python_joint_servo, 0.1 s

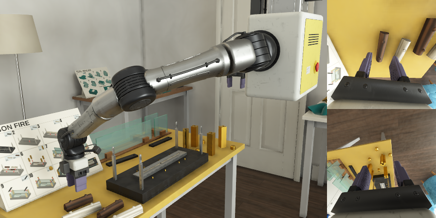R joints 61 82 -65 135 84 -90 -36, 340 -360 1109, 0 0 -100, -100 1 0, 60. L joints 70 60 -106 63 96 -56 -96, 513 557 880, 0 0 -100, -98 17 0, 45. Torso joints 457. Base. Camera -319 1151 1369, 59 -78 -23, -80 -60 -3
right.servo_j([1.061, 1.425, -1.139, 2.363, 1.467, -1.572, -0.635])
right.gripper.move(0.060)
left.servo_j([1.222, 1.040, -1.846, 1.107, 1.673, -0.977, -1.682])
left.gripper.move(0.045)
torso.move(0.457)
base.move(0.000, 0.000, 0.000)

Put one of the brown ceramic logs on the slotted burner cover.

left.servo_j([1.181, 0.991, -1.871, 1.031, 1.717, -0.925, -1.712])
